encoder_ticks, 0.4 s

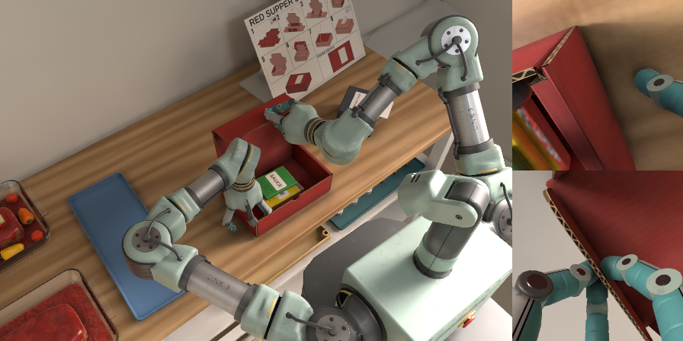R joints 140 12 -121 129 -155 91 160, 530 -34 240, 93 3 -36, -20 86 -46, 0, tips 0 -6 146, 10 5 147, -6 3 146. L joints 96 32 -91 112 -120 108 145, 447 116 17, 1 -2 -100, -18 98 -2, 67, tips 0 41 147, 37 -21 146, -36 -21 147. Torso joints 274. Base. Camera -129 481 1058, 51 -36 -78, -58 -81 -1
3639,2189,672,3521,283,3079,3867,0,0,-6,146,10,5,147,-6,3,146,3138,2416,1012,3318,687,3281,3694,67,0,41,147,37,-21,146,-36,-21,147,274,0,0,2048

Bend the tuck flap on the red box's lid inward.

3651,2254,773,3386,614,2980,3617,7,0,10,137,-11,-6,133,11,-7,133,3131,2410,1002,3312,681,3280,3693,75,0,42,147,38,-24,147,-42,-26,148,274,0,0,2048
